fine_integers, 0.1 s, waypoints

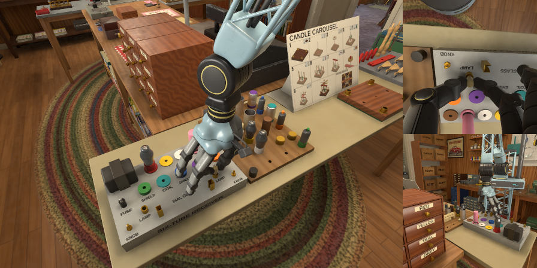R 596 -82 90, 3 5 -100, 43 90 6, 7, tips 0 -16 174, 30 94 177, 0 14 178, -30 95 176. Camera 398 239 560, 44 -59 -68, -82 -58 -3
59560,-8222,8951,6806,30420,824,684,0,-1575,17438,3034,9417,17655,0,1439,17772,-3034,9486,17614

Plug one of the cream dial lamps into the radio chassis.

59569,-8223,8438,6815,30412,824,0,0,1723,15476,3034,9406,17663,0,-3760,13976,-3034,9538,17598
